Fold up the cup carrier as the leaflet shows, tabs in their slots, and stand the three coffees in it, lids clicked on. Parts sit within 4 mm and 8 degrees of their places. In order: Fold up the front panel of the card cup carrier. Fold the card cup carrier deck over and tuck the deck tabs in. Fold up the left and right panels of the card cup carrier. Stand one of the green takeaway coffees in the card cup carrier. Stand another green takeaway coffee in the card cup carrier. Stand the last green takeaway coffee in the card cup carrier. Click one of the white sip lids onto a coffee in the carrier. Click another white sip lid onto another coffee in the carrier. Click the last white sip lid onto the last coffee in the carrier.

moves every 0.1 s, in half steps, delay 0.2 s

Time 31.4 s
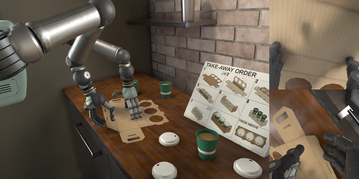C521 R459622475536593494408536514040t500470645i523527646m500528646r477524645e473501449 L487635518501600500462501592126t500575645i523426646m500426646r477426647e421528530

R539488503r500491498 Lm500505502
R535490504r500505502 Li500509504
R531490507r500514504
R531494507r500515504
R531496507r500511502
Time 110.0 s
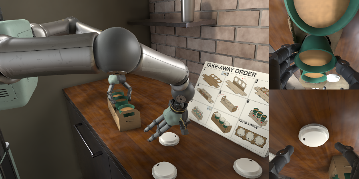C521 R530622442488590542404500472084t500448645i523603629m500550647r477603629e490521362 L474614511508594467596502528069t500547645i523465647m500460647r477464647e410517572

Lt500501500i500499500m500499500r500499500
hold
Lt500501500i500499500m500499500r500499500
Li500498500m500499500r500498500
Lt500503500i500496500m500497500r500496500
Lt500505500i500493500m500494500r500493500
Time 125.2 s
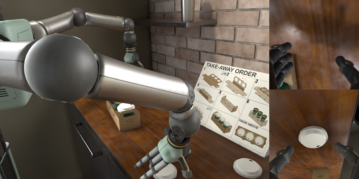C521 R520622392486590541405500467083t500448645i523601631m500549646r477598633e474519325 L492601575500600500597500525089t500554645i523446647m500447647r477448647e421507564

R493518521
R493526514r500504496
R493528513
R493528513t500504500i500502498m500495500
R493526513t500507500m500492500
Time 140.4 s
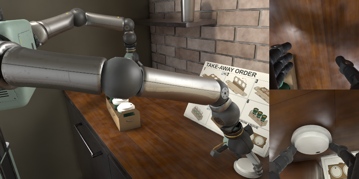C521 R587630400542590513470500595066t500454645i523596635m500538647r477592638e490536366 L492601576500600500597500525089t500554645i523446647m500447647r477448647e421507564

R443440558500478500500e497452473
R437438564500474500500
R435438568499474502500
R435440568499474502500
R434450572502472501500
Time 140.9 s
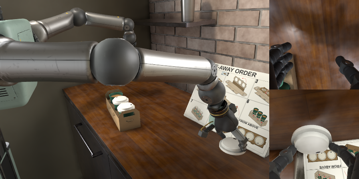C521 R576614412539590520454500589066t500454645i523596635m500538647r477592638e489524356 L492601575500600500597500525089t500554645i523446647m500447647r477448647e421506564

R431458575502472501500
R427472578499472502500
R426484582499472502500e506486525
R426490582500474500500e508488532
R424492583500474500500
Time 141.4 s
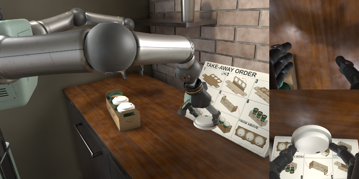C521 R557602432532590529433500574066t500454645i523596635m500538647r477592638e488517354 L492601575500600500597500525089t500554645i523446647m500447647r477448647e421506564

R424494581502472501500
R424492581502472501500
R427492580500474500500
R427494580500474500500e508492556
R426494582501472503500
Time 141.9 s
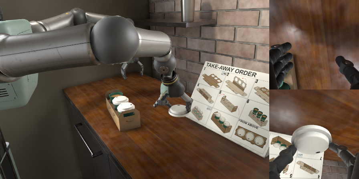C521 R537600455524590537416500554066t500454645i523596635m500538647r477592638e490515362 L492601576500600500597500525089t500554645i523446647m500447647r477448647e421507564

R427492580502472501500
R424492581500474500500
R424492581500474500500
R426492582500472500500
R426492582500472500500e494496576
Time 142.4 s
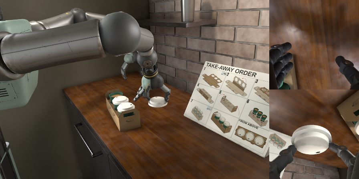C521 R517598478514590542405500532066t500454645i523596635m500538647r477592638e491514377 L492601576500600500597500525089t500554645i523446647m500447647r477448647e421507564

R427492580502474501500e490494575
R424492581502474501500
R424492581500474500500
R426490582500472500500
R427492580503472499500
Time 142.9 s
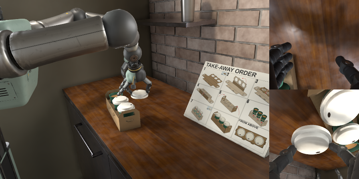C521 R496597501503590544400500507066t500454645i523596635m500538647r477592638e489513397 L492601576500600500597500525089t500554645i523446647m500447647r477448647e421507564

R426492582503474499500
R427492580500474500500
R430490577500474500500
R442492562502480501500
R457494544503486499500
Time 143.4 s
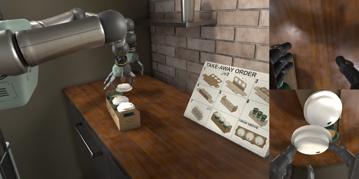C521 R476595524491590543402500481066t500454645i523596635m500538647r477592638e481513419 L492601576500600500597500525089t500554645i523446647m500447647r477448647e421506564

R478496520501492498500
hold
R499498496
hold
hold
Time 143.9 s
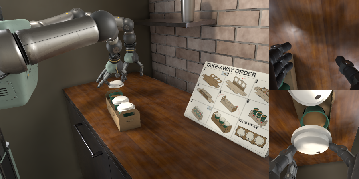C521 R466594535487590542405500469066t500454645i523596635m500538647r477592638e474512430 L492601576500600500597500525089t500554645i523446647m500447647r477448647e422506564

hold
R495512496e495504507
R493524495
R492530493
R493530495500498500500
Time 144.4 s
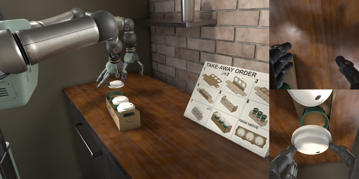C521 R466595535487590542405500469066t500454645i523596635m500538647r477592638e474513430 L492601576500600500597500525089t500554645i523446647m500447647r477448647e421506564

R493530495
R491528495
R493524495
R498520495
R498518495
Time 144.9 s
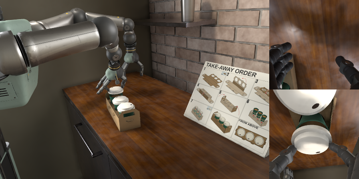C521 R464604534486590541405500469066t500454645i523596635m500538647r477592638e474517431 L492601576500600500597500525089t500554645i523446647m500447647r477448647e421507564

R497516497
R499512497
R497512497m500494499r500501499
R497516497
R499520497
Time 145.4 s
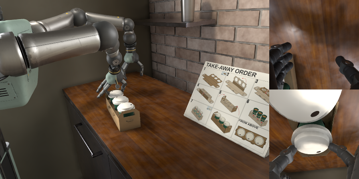C521 R464609534486590542405500469064t500455645i523596635m500536647r477592638e474520431 L492601576500600500597500525089t500554645i523446647m500447647r477448647e421506564

R499524496r500499500
R499528496
R501528496
hold
hold
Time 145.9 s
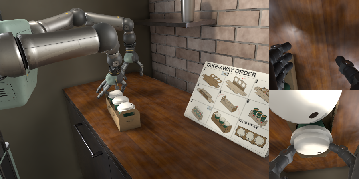C521 R464610534485589542405499469065t500454645i523596635m500537645r477591638e474522432 L492601575500600500597500525089t500554645i523446647m500447647r477448647e422507564

R499526496
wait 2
R499518496499500497500
R499510496
R499502497
R499496497t500503500m500495501
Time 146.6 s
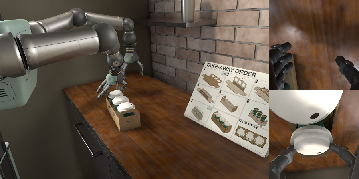C521 R464610534485589542405499468065t500454645i523596635m500537644r477591638e474522431 L492601575500600500597500525089t500554645i523446647m500447647r477448647e422507564

R497496497t500501500m500498500
Rt500499500m500500499
Rm500501499
Rt500498500m500502499
hold
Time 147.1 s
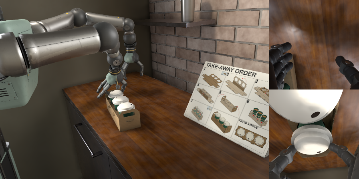C521 R464609534485590542405499468065t500454645i523596635m500537646r477591638e474521431 L492601576500600500597500525089t500554645i523446647m500447647r477448647e421507564

Rt500496500m500504500
Rt500493500i500502498m500509501r500504498
Rt500493500i500504497m500510502r500508495
Rt500496500i500504496m500508501r500509494
Rt500499500i500506494r500507495
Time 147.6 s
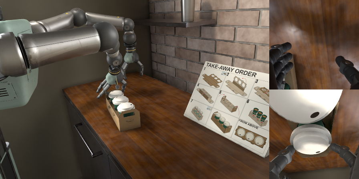C521 R464609534486590542405500469074t500450645i523596635m500541645r477592637e474521431 L492601576500600500597500525089t500554645i523446647m500447647r477448647e421506564

Rt500501500i500504497m500502500r500504496
Rt500502500i500507494
Ri500504496r500502498
R499496497i500503497
R499478497i500501499
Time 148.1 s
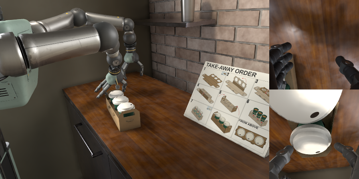C521 R464609534486590542405500469084t500447645i523600632m500549646r477601630e474521431 L492601576500600500597500525089t500554645i523446647m500447647r477448647e421506564

R498460495
R494448492
R488442487
R478438473
R467434463e513454471
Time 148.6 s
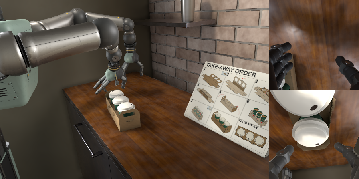C521 R464602534486590542405500468084t500448645i523603629m500549646r477602629e475517430 L492601576500600500597500525089t500554645i523446647m500447647r477448647e421507564

R461434454
R457438453
R464450459
R476466472
R488482485
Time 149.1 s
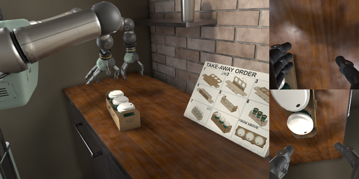C521 R456585524486590542405500469084t500448645i523603629m500549646r477602629e479506421 L492601576500600500597500525089t500554645i523446647m500447647r477448647e421506564

hold
hold
hold
R497498497
R497498497
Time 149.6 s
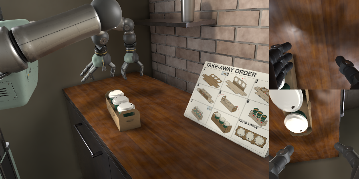C521 R453581521486590542405500468084t500448645i523603629m500549646r477602629e479503418 L492601576500600500597500525089t500554645i523446647m500447647r477448647e422507564

R497498497
hold
hold
hold
hold
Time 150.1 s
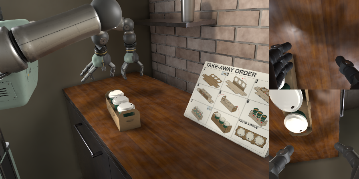C521 R453581521486590542405500468084t500448645i523603629m500549646r477602629e479503418 L492601576500600500597500525089t500554645i523446647m500447647r477448647e421506564

hold
hold
hold
hold
hold
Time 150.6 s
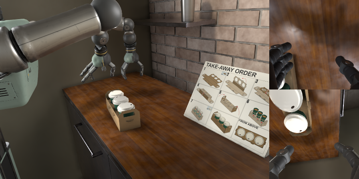C521 R453581521486590542405500468084t500448645i523603629m500549646r477602629e479503418 L492601576500600500597500525089t500554645i523446647m500447647r477448647e421506564

done
